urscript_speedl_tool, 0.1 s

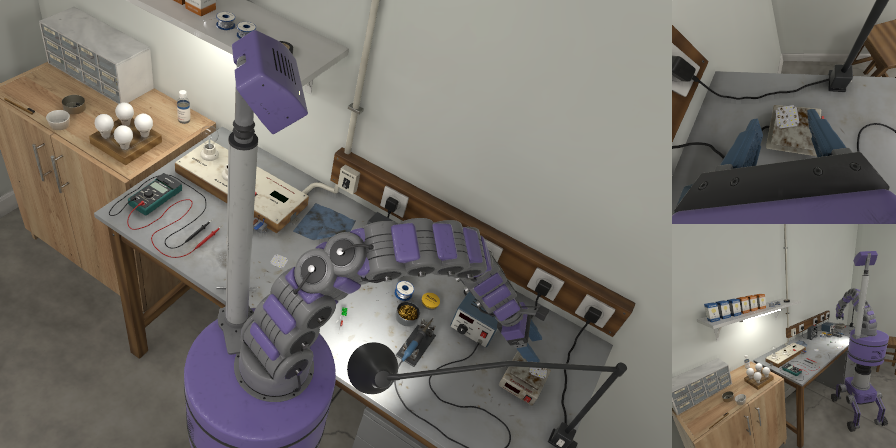R 692 1330 918, 67 71 -22, -31 0 -95, 64. Base. Camera 1474, 9 71 70, 99 -13 0

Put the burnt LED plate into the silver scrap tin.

speedl(in_tool([-0.007, 0.000, 0.052, 0.00, 0.00, 0.00]), a=5)
rq_move(80)
set_base([0.000, 0.000, 0.00])
